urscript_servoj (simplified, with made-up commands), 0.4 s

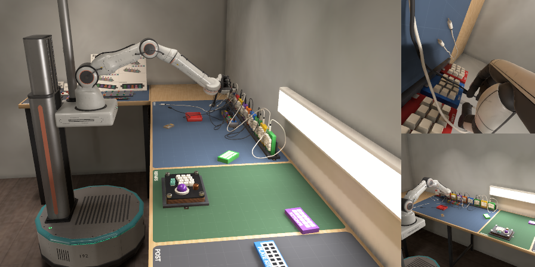R joints -4 61 67 -56 -66 -12, 921 262 122, 91 34 -23, -34 94 4, 4, tips 25 48 155, 26 85 157, 9 62 105, -14 58 92, -30 56 84. Torso joints 498. Base. Camera 419 -1955 659, 12 93 -35, 99 -12 1
servoj([-0.0723, 1.0721, 1.1610, -0.9698, -1.1524, -0.2145])
rq_move(247)
set_thumb([0.025, 0.048, 0.155])
set_index([0.026, 0.085, 0.157])
set_middle([0.009, 0.062, 0.105])
set_ring([-0.014, 0.058, 0.092])
set_little([-0.030, 0.056, 0.084])
set_torso([0.498])
set_base([0.000, 0.000, 0.0000])

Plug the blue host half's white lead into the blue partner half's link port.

servoj([-0.0546, 0.9296, 1.3670, -0.9331, -1.1908, -0.2686])
rq_move(249)
set_thumb([0.025, 0.049, 0.155])
set_index([0.025, 0.084, 0.157])
set_middle([0.009, 0.062, 0.106])
set_ring([-0.014, 0.057, 0.093])
set_base([0.000, 0.000, -0.0001])
